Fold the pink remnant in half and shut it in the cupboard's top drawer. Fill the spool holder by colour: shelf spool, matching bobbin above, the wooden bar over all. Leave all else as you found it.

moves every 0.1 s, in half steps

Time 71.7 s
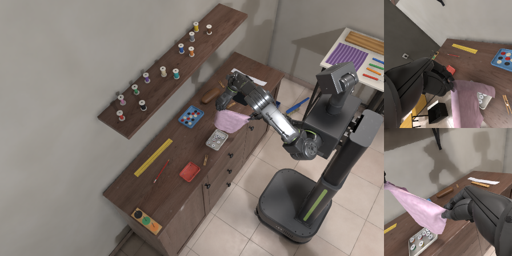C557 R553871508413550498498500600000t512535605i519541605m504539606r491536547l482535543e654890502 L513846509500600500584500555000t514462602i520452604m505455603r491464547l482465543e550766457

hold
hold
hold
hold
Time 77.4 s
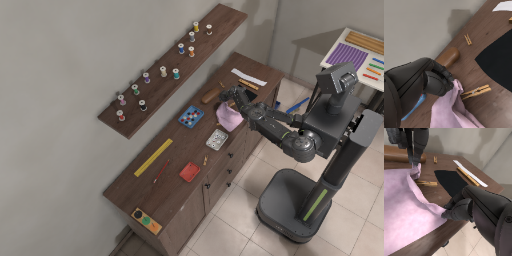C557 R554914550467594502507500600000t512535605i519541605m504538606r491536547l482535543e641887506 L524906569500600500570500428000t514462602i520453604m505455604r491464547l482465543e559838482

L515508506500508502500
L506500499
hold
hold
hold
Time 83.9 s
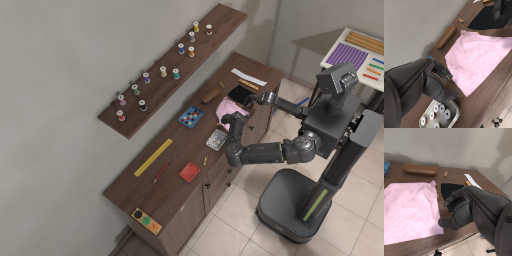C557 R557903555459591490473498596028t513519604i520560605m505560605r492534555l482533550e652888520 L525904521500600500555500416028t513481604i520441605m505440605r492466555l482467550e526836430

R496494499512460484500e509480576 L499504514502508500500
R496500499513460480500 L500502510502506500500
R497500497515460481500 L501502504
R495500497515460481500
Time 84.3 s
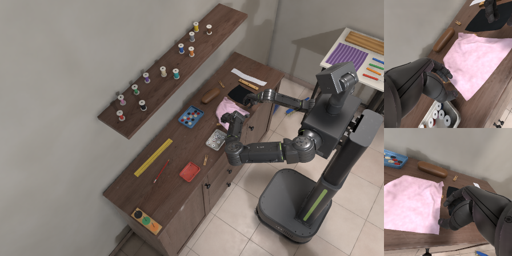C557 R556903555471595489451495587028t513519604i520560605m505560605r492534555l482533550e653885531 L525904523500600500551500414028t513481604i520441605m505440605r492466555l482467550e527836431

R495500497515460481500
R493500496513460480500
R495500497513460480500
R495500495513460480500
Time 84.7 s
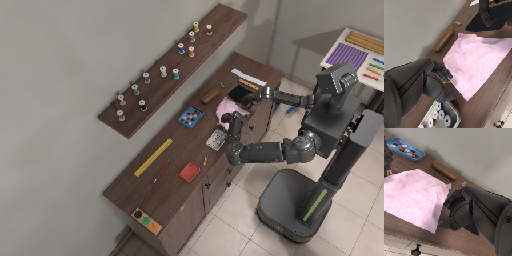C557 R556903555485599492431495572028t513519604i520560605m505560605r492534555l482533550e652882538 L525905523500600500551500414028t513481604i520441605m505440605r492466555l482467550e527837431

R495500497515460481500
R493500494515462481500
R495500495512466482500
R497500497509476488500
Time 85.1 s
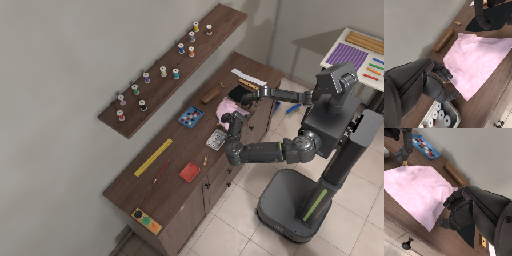C557 R555904554498600498416499555028t513519604i520560605m505560605r492534555l482533550e649879543 L525905523500600501551500414028t513481604i520441605m505440605r492466555l482467550e527837431

hold
L502498499
hold
hold
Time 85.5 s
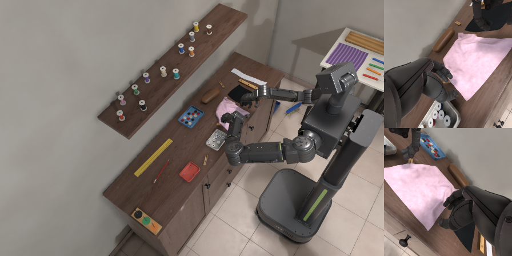C557 R554904554500600500413500550028t513519604i520560605m505560605r492534555l482533550e648878544 L525905523500600500551500414028t513481604i520441605m505440605r492466555l482467550e527836431

hold
hold
hold
R502498499 L502500500
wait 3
R503520497500498500500 L502520499
R505542495 L502542499500502500500
R506560493500496502500 L502556499
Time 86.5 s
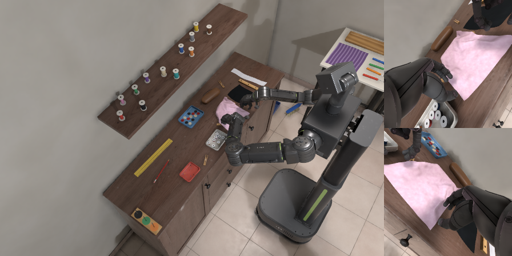C557 R555908554500600500413500549028t513519604i520560605m505560605r492534555l482533550e649878544 L525909523500600500551500414028t513481604i520441605m505440605r492466555l482467550e527838432

R506560493 L500556498500502502500
R505552495501498502500 L502548499
R505540495 L502538499
R502524499 L502522499
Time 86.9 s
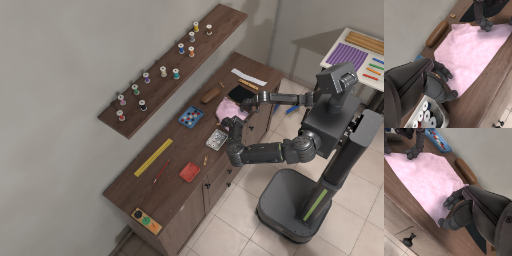C557 R555917553499600501412499548028t513519604i520560605m505560605r492534555l482533550e651880541 L525917523500600500550500414028t513481604i520441605m505440605r492466555l482467550e529843433

hold
R502504499
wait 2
Lt500501501
Rm500499500 L500504500i500500501
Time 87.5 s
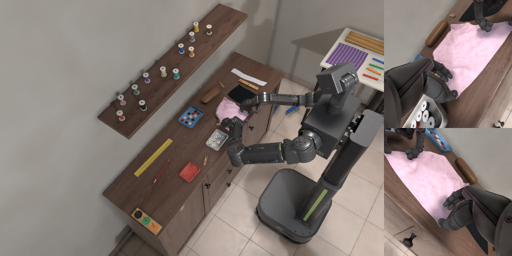C557 R555917553499600501412499548028t512519604i520560605m505560605r492534555l482533550e652880541 L525917523499600500550501414028t513481604i520441605m505440605r492466555l482467550e530844434

R500504500t500502500i500497500m500497500 Lt500498500i500502500m500502500
Rt500504500i500498500m500498500 Lt500496499i500501500m500501500
Rt501510498i499495499m500496499r500500498l500500498 Lt501490498i499504499m500504499r500500498l500499499
Rt501516496i499493498m500494498 Lt501485496i499506498m500506498l500500498
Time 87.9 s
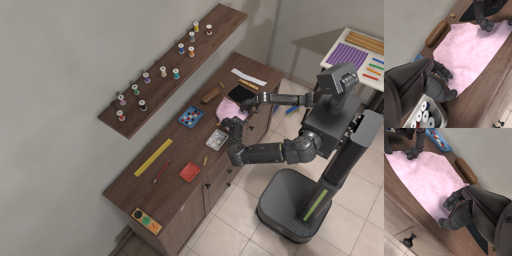C557 R555917553499600501412499548024t512521604i520557605m505558605r492534555l482533550e651880541 L525917523499600500550501414023t513478604i520442605m505442605r492466555l482467550e530844434

Rt502515496i499493498m500494498r500500497l501500498 Lt501487497i499507499r500500497
Rt501509498l501501498 Lt501491498m500504499l501500498
Rt500501500i500498500r500500498 L503502497t500497499r500500498l501500498
Rt499496502i500500501m500500501r500500498l500500498 Lt500501501m500501501r500500498
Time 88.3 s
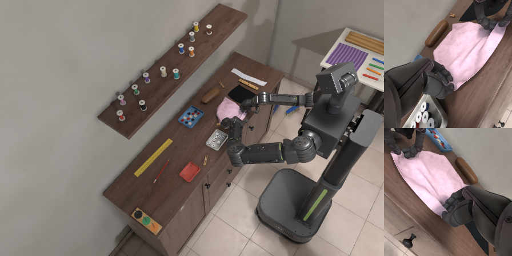C557 R555918553499600501413499548004t514535601i519551603m505552603r492534552l483534547e651880541 L525918524499600501550501414004t514465601i519448604m505447603r492466552l483467547e530844434

Rt499497501i500500501m500500501r500500498l500500498 Lt499501501i500501500m500501501r500500498l500500498
Rt500502500i500497500m500498500r500500498 Lt500499500i500502500m500502500r500500498l500500498
R502502499t501505498m499496499r500500498l500500498 Lt500496499i500503500m500503499r500500498
Rt501507498i500496499r500501498 Lt500494498i500504499m500504499r500500498l500499498
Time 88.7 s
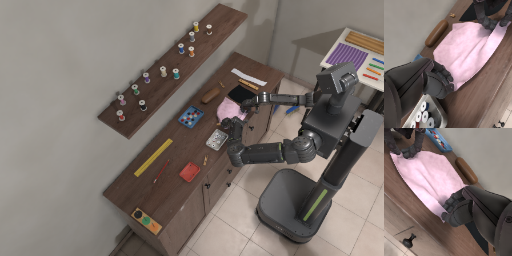C557 R555918553499600501413499548003t513534602i519549604m505550603r492534550l482534545e652880541 L525918523499600501550501414002t514465601i519450604m505449603r492466550l482467545e530844434

Ri500496499m500496499l500501498 Li500504499r500499498
Rt500504499 Lt500496499m500503500
Rt500504499r500501499 Li500503500l500499499
Rt500505499i499497500m500498500l500501499 Lr500499499
Lt501495498i499504499m500503499
Ri499496499m500497499r500501499 Li499504499
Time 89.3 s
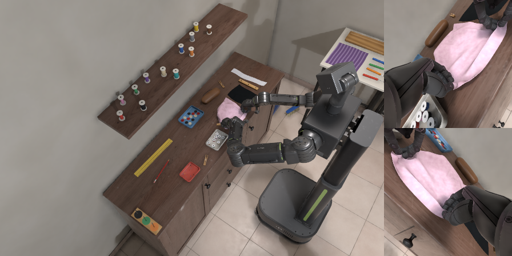C557 R555917553499600501412499548000t514537602i519548604m505547604r492536548l482535543e652880541 L525918523499600501550501414000t513461601i519452604m505453603r492465547l482465543e530844434

Rt500506498i500495499m500496499 Lr499499499
hold
Rt500507498 Lt501495499i500504499m500502500
Ri499494498
Rt500508497m499496498 Li500505499
Lt501494498m499503499
R502498499 L502498499i499505499
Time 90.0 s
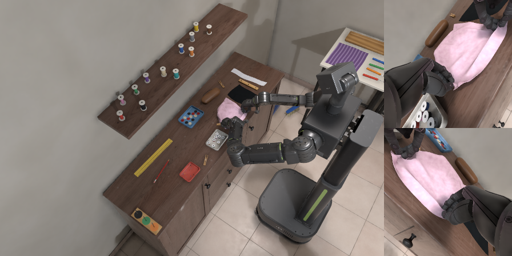C557 R555917553499600501413499548000t514536602i520547605m505546603r492536547l482535542e652880541 L525918523499600501550501414000t513460601i520454604m505455603r491464547l482465543e530844434

R502474499 L502476499i499505499e492480500
R502448499 L502448499t501495498i499504499m500503499
R502422500 L502422499500502500500t501494498
R502408499e483480527 L506406499m500504499
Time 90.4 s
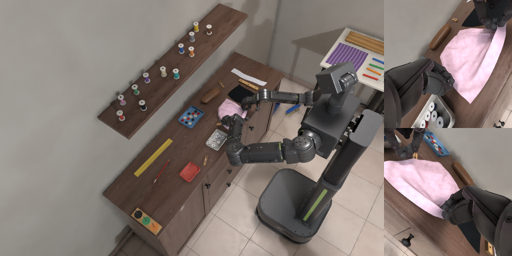C557 R555909553499600501413499549000t514536602i520548605m505545603r492536547l482535542e651879542 L525909523499600500550501413000t513460602i520455604m505455604r491464547l482465543e528840433

R504396499e482464549 L508396500t500506503i500500501m501499502r500502509l500502507
R504390499500498500500e483416607 L512392503t500503503i500502501m501502502
R508384502e486366647 L515386506500502500500i500503501m501503501
R515382506499498498500e487332653 L520380509500504500500t500499500i500502499m500502499r500500502
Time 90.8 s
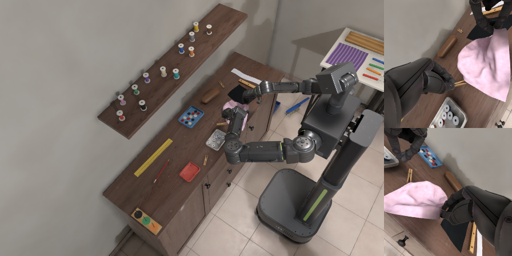C557 R555890553498600502412498547000t514537602i520547605m505545603r492536547l482535542e649868557 L527891524499600501549501413000t513464605i520455606m506456606r491466555l482467549e525831431

R521386507e490334623 L522382509t501494498i499505498m499504498r500500498l501500499
R519418507e493384572 L518416504t500496499i500504499m499503499
R512456503e498438534 L510454500498502500500t500495499i500502499m500504499l501499498
Re498478510 Lt501496499m500503499
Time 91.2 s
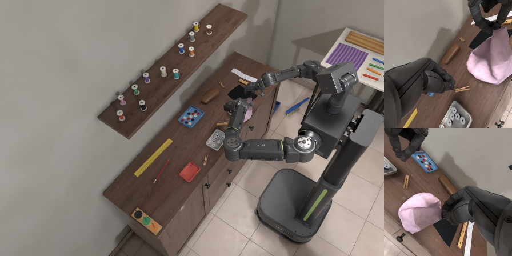C557 R558878554499600501412499547000t514537602i520547605m505545603r492536547l482535542e648847573 L529878525499600500548501412000t512464605i520458606m505457606r491466553l482467548e524823431

Lt500497499m500502499
Lt500497499l500500501
Lt500496499m500503499
hold
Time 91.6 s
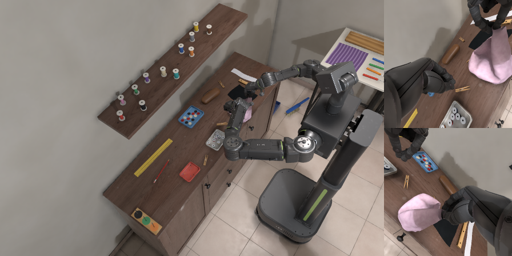C557 R558878554500600500412500547000t514537602i520547605m505545603r492536547l482535542e648846573 L529878525499600500548500412000t513464605i520457605m505457606r491466553l482467548e524823431

Ll500500499
Lt500497499m500502499l500500499
Ll501500500
hold
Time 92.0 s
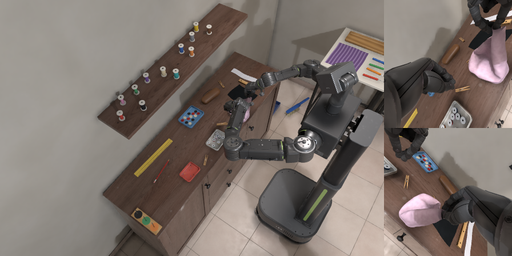C557 R558878554500600500412500547000t514537602i520547605m505545603r492536547l482535542e648846573 L529878525499600500548500412000t513464605i520457605m506457606r491466553l482467548e524823431

Lr500500501l500500501
hold
hold
hold
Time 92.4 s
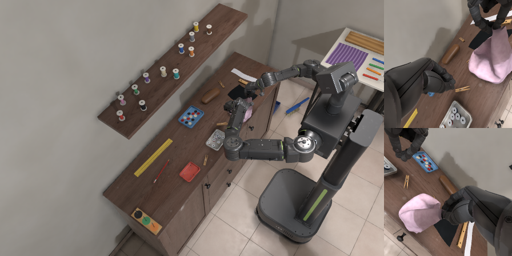C557 R558878554500600500412500547000t514537602i520547605m505545603r492536547l482535542e648846573 L529878525499600500548500412000t513464605i520457605m506457606r491466554l482467549e524823431

hold
hold
hold
hold
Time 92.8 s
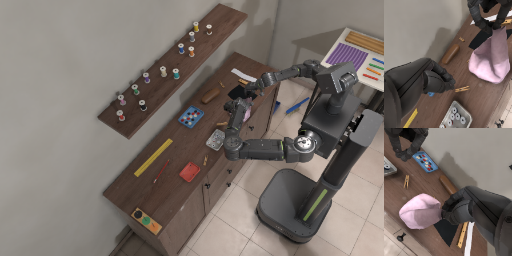C557 R558878554500600500412500547000t514537602i520547605m505545603r492536547l482535542e648846573 L529878525499600500548500412000t513464605i520457605m506457606r491466554l482467549e524823431

hold
hold
hold
hold
hold
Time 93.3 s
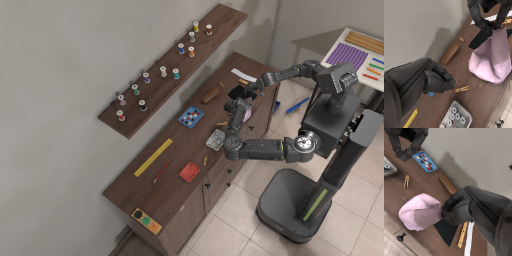C557 R558878554500600500412500547000t514537602i520547605m505545603r492536547l482535542e648846573 L529878525499600500548500412000t513464605i520457605m506457606r491466554l482467549e524823431

hold
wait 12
Lm499502499
hold
hold
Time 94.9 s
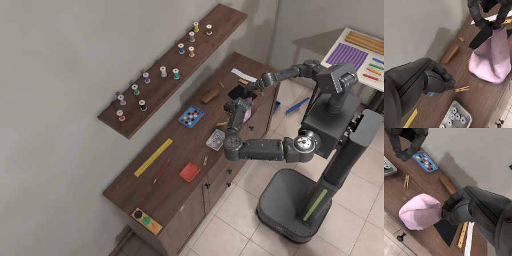C557 R558878554500600500412500547000t514537602i520547605m505545603r492536547l482535542e648846573 L529878525499600500548500412000t512464605i520457605m505457606r491466554l482467549e524823431

hold
Lt500496499m500503499
Lr500500499
hold
Lt500497499
hold
Lr500500501
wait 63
R499490496500506500500e490478508 L506502491511490496500t500498499i499501500m500501499
R499482496500512500500e484454517 L510508484521480490500t500505500i501495501m501494500
R497476493500516500500e477434521 L514512477527474488500t500515501i500486501m500485500r500500501l501500501
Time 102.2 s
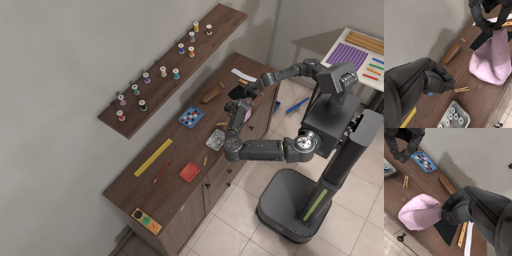C557 R558877554500600500413500550000t514537602i520547605m505545603r492536547l482535542e647843574 L530878524501600505552503415000t513464605i520456606m505456606r491466554l482467549e523824429

R499474496500516500500e477424521 L516514475532472487500t500521500i501483500m500482500
R497474495500518500500e474426516 L516514475532472487500i500486500m500485500r500500501
R499476496500518500500e474426512 L516514477532470485500i499490499m500491499
R499478496500518500500e473428508 L516514477532470485500i499495499
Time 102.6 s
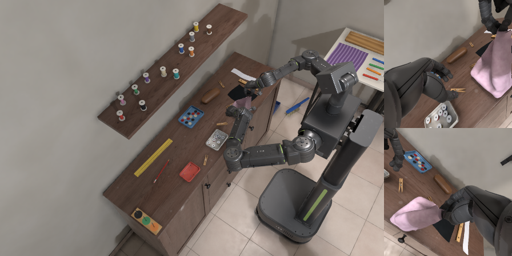C557 R557873553500600500419499558000t514537602i520547605m505545603r492536547l482535542e643831577 L532881521507597523566513426033t513484605i520439606m505438606r491466555l482467550e524832420

R497478493500518500500e470430503 L518516477532470485500
R497480493500518500500e469436499 L518516477532472487500
R497482493498518500500e474440498 L518516477532472487500
R497486493498518500500e471444493 L518516477532472487500
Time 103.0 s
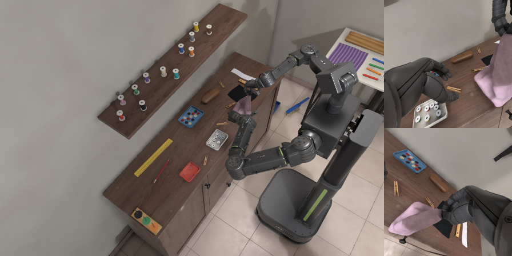C557 R556870552499600500426499567000t514537602i520547605m505545603r492536547l482535542e638820578 L535883518509590542579519442036t513485605i520437605m505436605r491466555l482467550e527840413

R497486493500518500500e471444491 L518516477532470487500
R498488491500518498500e470448489 L518516477532470485500
R498490491500518498500e470448487 L518516477532470485500
R496492491500518500500e471452485 L520516478532472487500
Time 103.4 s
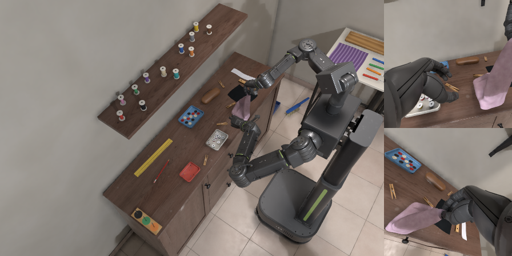C557 R556868551500600500433500574000t514537602i520547605m505545603r492536547l482535542e634810576 L537886515508580560589521460036t513485605i520437605m505436605r491466555l482467550e532848407

R496492491500518500500e469456482 L520516478530472486500
R496494491500518500500e468462480 L520516478530470486500
R496494491500518500500e472460481 L519516480532470487500
R496494489500518500500e470462479 L519518480532470487500
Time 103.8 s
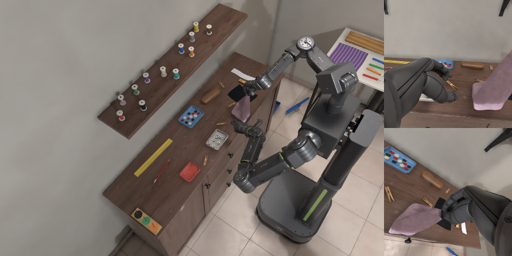C557 R555867549500600500441500581000t514537602i520547605m505545603r492536547l482535542e629803573 L540888512502567574596519480036t513485605i520437605m505436605r491466555l482467550e538856404

R496494489500518500500e471462477 L519518480532470487500
R496494489500518500500e471466477 L519518480532470485500e549552485
R498496489500518500500e471470475 L519516480532470487500e559558483
R498494491500518500500e473470475 L521516480532472487500e570562484
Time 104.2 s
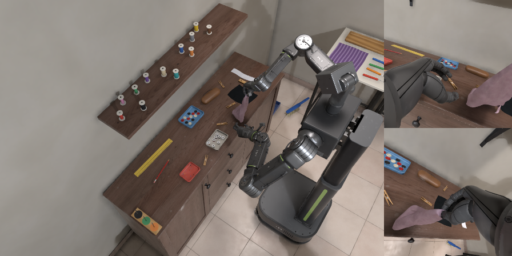C557 R554866548500600500450500587000t514537602i520547605m505545603r492536547l482535542e624797569 L543891509494553585599512500036t513485605i520437605m505436605r491466555l482467550e546864401

R498494491500518500500e473472475 L521516480532472487500e575562485
R498494491502516500500e475476476 L521518480530472486500e579558488
R498494491502514500500e478480478 L517516481527472488500e578552492
Re485488484 L513510487520480492500e557536495
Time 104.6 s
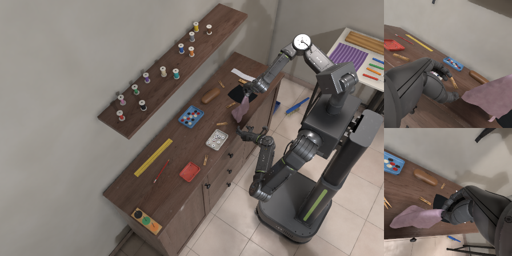C557 R553866546500600500459500591000t514537602i520547605m505545603r492536547l482535542e620793566 L545893506483538591598503517036t513485605i520437605m505436605r491466555l482467550e558874398

L508504494
R500498498500502500500
hold
hold
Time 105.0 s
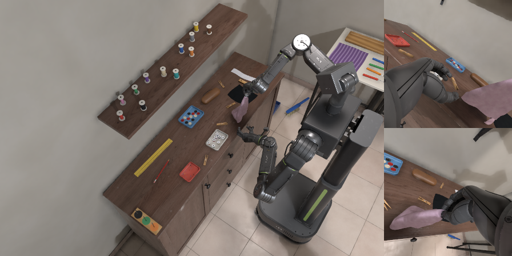C557 R553866546500600500461499592000t514537602i520547605m505545603r492536547l482535542e619792564 L546893505480534592598500522036t513485605i520437605m505436605r491466555l482467550e562877398

hold
hold
hold
R504500499
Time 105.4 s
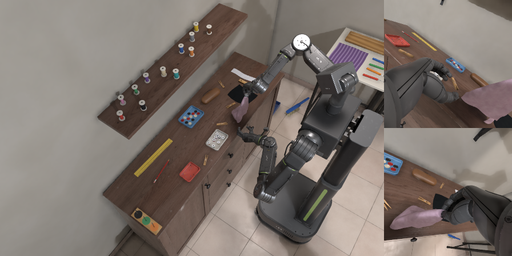C557 R553866546500600500461499592000t514537602i520547605m505545603r492536547l482535542e619792564 L546893505480534592598500522036t513485605i520437605m505436605r491466555l482467550e562877398

hold
hold
hold
hold
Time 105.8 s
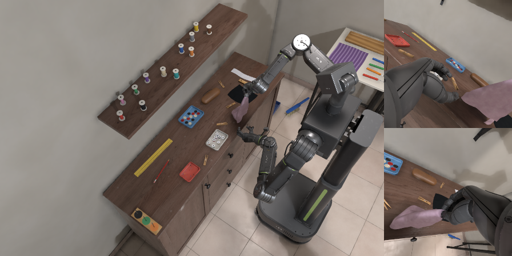C557 R553866546500600500461500592000t514537602i520547605m505545603r492536547l482535542e619792565 L546893505480534592598500522036t513485605i520437605m505436605r491466555l482467550e562877398

B496502500
B486509501
R503496495500500500500 B474518502
B464524502
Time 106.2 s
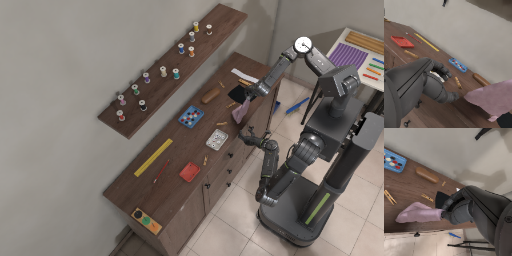C557 R556866538500600500461500592000t514537602i520547605m505545603r492536547l482535542e621792558 L549894497479535592598500522036t513485605i520437605m505436605r491466555l482467550e565877391

B461526502
R501498494 B464524502
B475517502
B489507501
